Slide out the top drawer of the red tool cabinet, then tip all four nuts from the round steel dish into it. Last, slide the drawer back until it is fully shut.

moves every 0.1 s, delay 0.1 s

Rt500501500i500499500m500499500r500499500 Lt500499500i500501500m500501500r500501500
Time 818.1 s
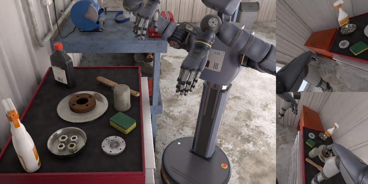C535 R511608517500600500441500419096t515488623i521606624m504606625r487607622l472604602e489597599 L544626440500600500559500581096t515512623i521394624m504394625r487393622l472396602e631608439

R498502497500501501500t500509501i500491501m500491500r500491500l500493504 L500503502499501501500t500491501i500509501m500509500r500509500l500507504
R494506491499502501500t500511501i500487501m500488500r500488500l500491505 L499507505498502504500t500489501i500513501m500512500r500512500l500509505
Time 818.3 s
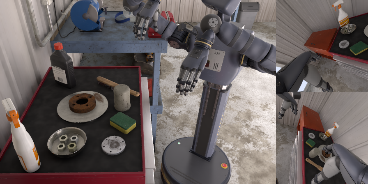C535 R511608517500600500441500419096t515489623i521604625m504606625r487606622l472604602e489597599 L544626440500600500559500581096t515511623i521395625m504394625r487394622l472396602e631608439

R489512483498503502500t500515501i500486501m500488500r500488500l501491504 L498514508497504507500t500485501i500514501m500512500r500512500l500509504
R485516476497504504500t500513500i500488500m500488500r500488500l501490504 L497520512495505510500t500487500i500512500m500512500r500512500l501510504
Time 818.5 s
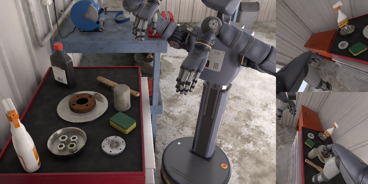C535 R509610514499600499440499420084t515497624i521595625m504597625r488597622l472597606e488597598 L544628441496600498560504580083t515503624i521405625m504403625r488403622l472403606e632609439

R482519470497506505500t500513500i500488500m500488500r500488500l500492503 L496525515494506513500t500487500i500512500m500512500r500512500l501508503
R479522467497507505500t500513500i500489500m500488500r500488500l500487502e497500484 L496527517493507514500t500487500i500511500m500512500r500512500l500513502
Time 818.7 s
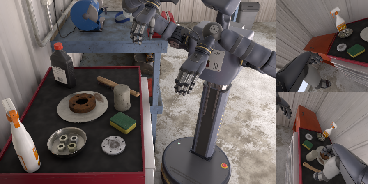C535 R505613508496600497437495423068t515505624i521587626m504590625r488590622l473592608e487597596 L542633444487599494563513577068t515494624i521413626m504410625r488410622l472408608e635613437

R478523466496506505500t500513500i500488500m500488500r500488500l500487501e497500483 L496529518492508514500t500488500i500511500m500512500r500512500l500513501
R478523466496506505500t500511500i500488500m500488500r500488500l500490500e497501481 L495529518492508514500t500496500i500502500m500501500r500506500l500507499
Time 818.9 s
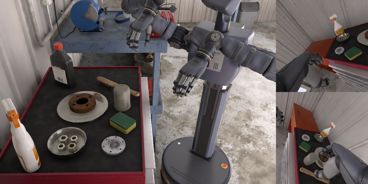C535 R501618501492600495433491426053t515513624i521580626m504583625r488583622l473584610e487597592 L541639448476597489565524572053t515487624i521420626m504418625r488417622l473416610e638617435

R477523466495507505500t500509500i500487500m500488500r500488500l500491499 L495529518493508514500t501483497i500508499m500504499r500506500l500504499
R477523465495507506500t500509500i500494500m500489500r500489500l500490499 L495529518493508515500t500501500i500501500m500501500
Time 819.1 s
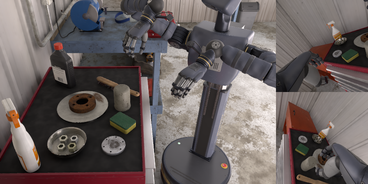C535 R496624493488599493430487430039t515520624i521573626m504575625r488575622l472578610e486597587 L539645452465593485566536566047t515483624i521422626m504420625r488422622l473421609e640623433

R477524464496507506500t500504500i500495500m500495500r500495500l500495500 L495529517493508515500t501488498i500509499m500506499
R477524464496507505500t500503500m500496500r500496500l500495500 L496530517493508514500t499505501i500499500m500503500e505533497
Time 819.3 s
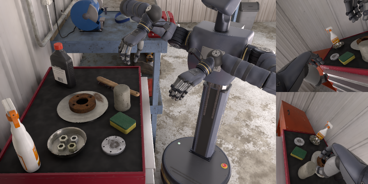C535 R490629485483598491427481434028t515525624i521568626m504568625r488568622l472571609e485598582 L538651456454587482565547560038t516477624i521426625m504422625r488424622l472422609e642630432

R478523465496507505500m500499500l500498500e497501485 L496530517493508514500i500499500e504534499
R478523466496507506500t500507498i500495499m500497499r500499500e501504470 L495529518493508515500e503538501
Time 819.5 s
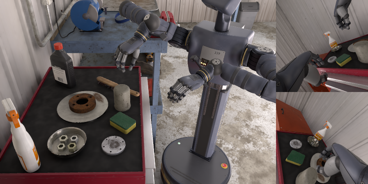C535 R485634477480597489425477438026t515526624i521566626m504567625r488567622l472569609e485599576 L537657459444581481564556553035t516476624i521428625m504425625r488425622l472423609e643637431

R478523465496507506500t500501500i500499500m500499500e501508466 L495529517492508515500e503542503
R477524464495507506500t500501500 L495529516492508515500e503543507
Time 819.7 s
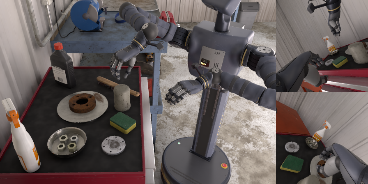C535 R480639470475596488423472443021t515529624i521564625m504566625r488566622l472568609e485599569 L535664463434573481560566546040t515480624i521426625m504425625r488425622l472423609e644645431

R477524464495507506500i500502500 L495530516493507515500t500501500e505544508
R477523465496507505500 L494529516493507515500
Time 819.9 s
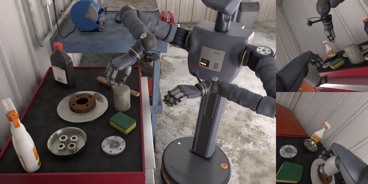C535 R475645462470594486421467448022t515528624i521565626m504566625r488566622l472568609e486601562 L534670467426564481554575538040t515480624i521425625m504425625r488425622l472423609e645654432

R477523465496507505500 L494529517492508515500
R477523465496507506500 L494529517492508515500e504538514
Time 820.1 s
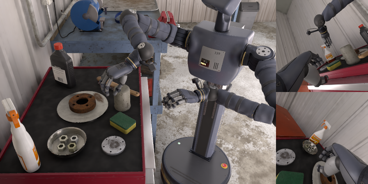C535 R469650454466593485420463453023t515528624i521565625m504566625r488566622l472568609e487604554 L532676470418554482548582531041t515481624i521425625m504425625r488425622l472423609e646664435

R478523465496507506500 L495529517492508515500e501533514
R478524465495507505500 L495530516492508515500e498529515
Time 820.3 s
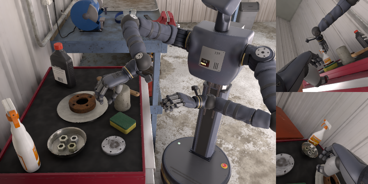C535 R464655446461591485419458458023t515528624i521565625m504566625r488566622l472568609e488608545 L531682474412544484540589524041t515481624i521425625m504425625r488425622l472423609e647673438

R478524466495507505500 L494530516492508515500e493526515
R478523468496506505500 L493529517492508515500e488523514
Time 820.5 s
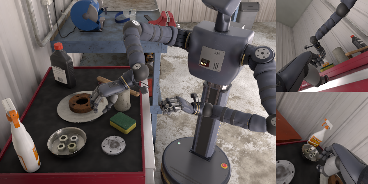C535 R459660438457589484419454464023t515528624i521565625m504566625r488566622l472568609e491612537 L529689478406533487531594516041t515481624i521425625m504425625r488425622l472423609e646679441

R479523471497505505500 L494528517492508514500e484519513
R481523475497505504500 L494525515493507513500e481515512
